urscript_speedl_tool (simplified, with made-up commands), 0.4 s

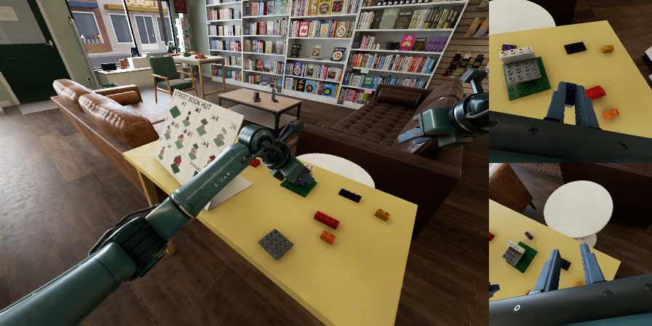R 414 219 441, 1 70 71, 100 1 -3, 29. L 171 331 434, 70 66 25, 33 0 -94, 14. Base. Camera 453, 0 55 84, 100 0 0

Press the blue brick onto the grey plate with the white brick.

right: speedl(in_tool([0.000, 0.000, 0.000, 0.00, 0.00, 0.00]), a=5)
right: rq_move(187)
left: speedl(in_tool([0.032, -0.137, 0.026, 0.51, 0.00, -0.44]), a=5)
left: rq_move(255)
set_base([0.000, 0.000, 0.000])
